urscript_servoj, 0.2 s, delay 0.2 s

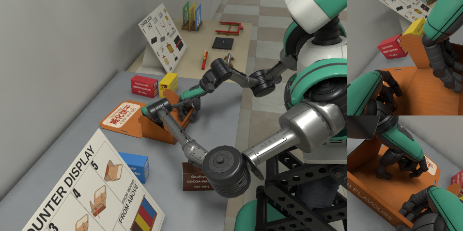R joints 37 24 -43 126 11 -101 54, 457 -52 27, -2 6 -100, 100 -4 -2, 15, tips 17 41 123, 22 71 127, 3 71 130, -14 66 123, -27 70 110. L joints 69 35 -69 90 80 -41 -12, 566 -13 8, 3 -27 -96, -54 81 -25, 29, tips 16 -16 107, 16 -77 108, 6 -44 74, -10 -41 66, -21 -39 60. Torso joints 189. Base. Camera 271 911 683, 21 -81 -55, -97 -24 -1
servoj([0.6511, 0.4173, -0.7551, 2.2002, 0.1969, -1.7625, 0.9356]) # right
rq_move(215) # right
set_thumb([0.017, 0.041, 0.123]) # right
set_index([0.022, 0.071, 0.127]) # right
set_middle([0.003, 0.071, 0.130]) # right
set_ring([-0.014, 0.066, 0.123]) # right
set_little([-0.027, 0.070, 0.110]) # right
servoj([1.2027, 0.6126, -1.2047, 1.5750, 1.4045, -0.7215, -0.2116]) # left
rq_move(177) # left
set_thumb([0.016, -0.016, 0.107]) # left
set_index([0.016, -0.077, 0.108]) # left
set_middle([0.006, -0.044, 0.074]) # left
set_ring([-0.010, -0.041, 0.066]) # left
set_little([-0.021, -0.039, 0.060]) # left
set_torso([0.189])
set_base([0.000, 0.000, 0.0000])

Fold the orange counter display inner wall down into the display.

servoj([0.6571, 0.4123, -0.7492, 2.1972, 0.2018, -1.7731, 0.9368]) # right
rq_move(255) # right
set_thumb([0.020, 0.073, 0.104]) # right
set_index([0.020, 0.041, 0.117]) # right
set_middle([0.004, 0.048, 0.120]) # right
set_ring([-0.013, 0.057, 0.120]) # right
set_little([-0.027, 0.058, 0.110]) # right
servoj([1.1697, 0.6117, -1.2093, 1.5618, 1.4128, -0.6864, -0.2436]) # left
rq_move(158) # left
set_thumb([0.017, -0.007, 0.106]) # left
set_index([0.016, -0.077, 0.107]) # left
set_base([0.000, 0.000, 0.0002])
